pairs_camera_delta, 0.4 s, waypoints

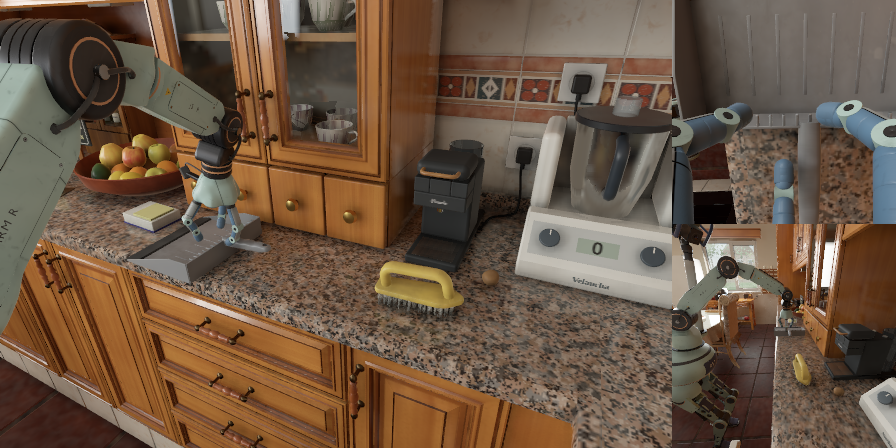R -263 19 940, -16 82 55, 86 -16 48, 58, tips 0 -37 146, 32 19 146, -32 18 146. Camera 1418, -4 -89 -46

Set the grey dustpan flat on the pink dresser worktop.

position x=+0 y=+42 z=+20 grip=-13 thumb thumb_x=+0 thumb_y=+8 thumb_z=+0 index index_x=-7 index_y=-4 index_z=+0 middle middle_x=+7 middle_y=-4 middle_z=+0
